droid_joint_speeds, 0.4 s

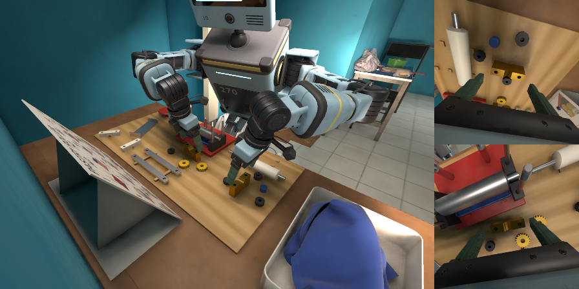R joints 130 8 -92 75 -70 91 -95, 520 16 74, -24 8 -97, 33 95 -1, 94. L joints 128 46 -88 88 -76 86 -59, 577 239 82, -5 -25 -97, 98 -18 0, 94. Torso joints 266. Base. Camera 1002 401 470, -72 -42 -55, -51 86 2

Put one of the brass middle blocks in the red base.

[-0.13, 0.01, -0.05, 0.01, -0.09, -0.12, -0.02, 0.15, 0.00, 0.00, 0.00, 0.00, 0.00, 0.00, 0.00, 0.14, 0.000, 0.000, 0.000, 0.000]
